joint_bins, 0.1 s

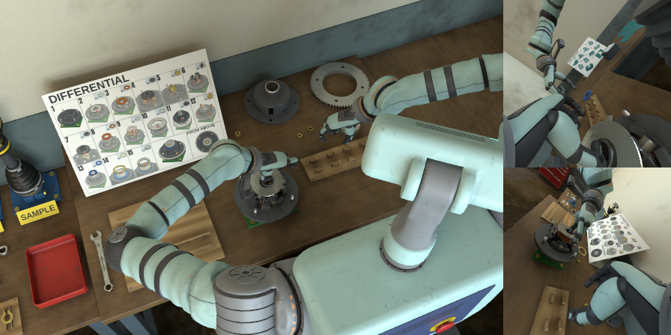R joints 82 70 -95 117 83 -32 20, 433 -144 152, 1 0 -100, 51 86 1, 27, tips 13 12 105, 12 67 105, 5 37 62. L joints 53 46 -62 106 100 -47 -22, 406 14 124, 5 -25 -97, -3 97 -25, 31, tips 13 -9 91, 13 -68 91, 5 -36 62. Torso joints 301. Base. Camera -156 301 1180, 49 -18 -85, -37 -93 -1

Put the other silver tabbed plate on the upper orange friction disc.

128 128 128 128 128 128 128 86 128 128 128 128 128 128 128 128 128 128 128 128 128 128 128 128 92 128 128 128 128 128 128 128 128 128 128 128 128 128
